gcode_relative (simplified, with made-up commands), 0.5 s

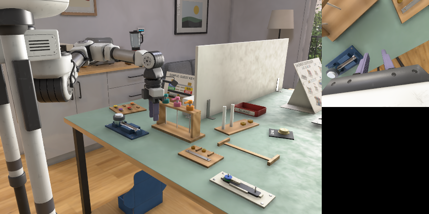R 583 -100 975, -1 -1 -100, -37 -93 1, 36. Base. Camera -53 -832 1317, 65 70 -30, 73 -68 -1

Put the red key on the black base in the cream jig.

G91 G1 X38.7 Y137.6 Z2.5 A0.1 B-0.1 C28.7 S35.6
